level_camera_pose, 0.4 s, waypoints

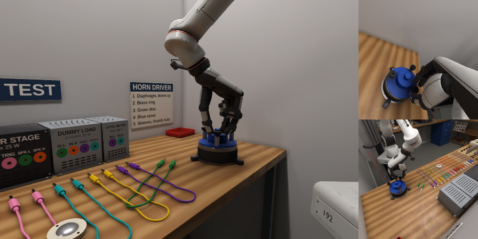R 126 118 633, 0 100 1, 94 0 34, 31, tips 22 40 176, 33 93 178, 9 93 178, -14 57 93, -31 57 82. Base. Camera 1038, 0 14 99, 100 0 0
R531530408500600501594500534031t500500500i500500500m500500500r500500500l500500500 B500500500

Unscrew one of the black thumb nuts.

R531530408500600500583500445031r500500501l501499503
